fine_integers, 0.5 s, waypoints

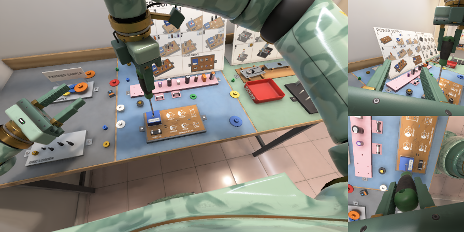R 440 -1 212, 1 -2 -100, -94 -35 0, 33. L 453 201 189, 62 -78 9, -76 -63 -15, 55. Base. Head -12 58. Camera 164 -14 463, 52 -11 -85, -21 -98 0
44015,-65,21196,25677,-17877,296,3274,45297,20098,18853,15819,-9064,18491,5548,0,0,0,-2138,10078

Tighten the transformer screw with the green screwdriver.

44224,105,21300,31267,-2845,290,0,45313,20088,18834,15824,-9063,18488,5548,0,5,-1,-2134,10069
